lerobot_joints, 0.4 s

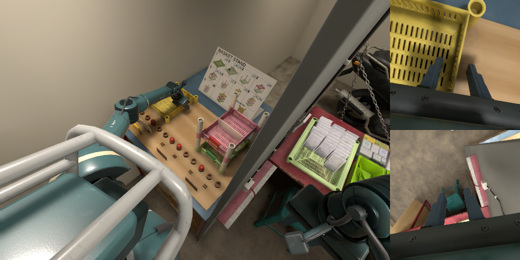R joints 132 41 -93 104 -52 106 -113, 359 -162 471, 0 0 -100, 0 100 0, 32. L joints 60 52 -70 37 -94 48 -8, 586 577 46, 42 7 -91, 18 -98 1, 44. Torso joints 468. Base. Camera 140 -69 897, 37 44 -82, 81 -59 5
{"right_j1.pos": 131.9, "right_j2.pos": 41.3, "right_j3.pos": -92.9, "right_j4.pos": 103.8, "right_j5.pos": -52.5, "right_j6.pos": 105.8, "right_j7.pos": -112.9, "right_grip.pos": 29, "left_j1.pos": 59.6, "left_j2.pos": 51.9, "left_j3.pos": -69.7, "left_j4.pos": 37.3, "left_j5.pos": -93.7, "left_j6.pos": 48.1, "left_j7.pos": -8.3, "left_grip.pos": 40, "t1.pos": 467.9, "forward.pos": 0.0, "left.pos": 0.0, "turn_left.pos": 0.0}

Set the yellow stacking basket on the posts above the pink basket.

{"right_j1.pos": 131.9, "right_j2.pos": 41.3, "right_j3.pos": -92.9, "right_j4.pos": 103.9, "right_j5.pos": -52.5, "right_j6.pos": 105.8, "right_j7.pos": -112.9, "right_grip.pos": 29, "left_j1.pos": 59.6, "left_j2.pos": 52.0, "left_j3.pos": -69.8, "left_j4.pos": 37.3, "left_j5.pos": -93.7, "left_j6.pos": 48.0, "left_j7.pos": -8.3, "left_grip.pos": 0, "t1.pos": 467.9, "forward.pos": 0.1, "left.pos": 0.0, "turn_left.pos": 0.0}
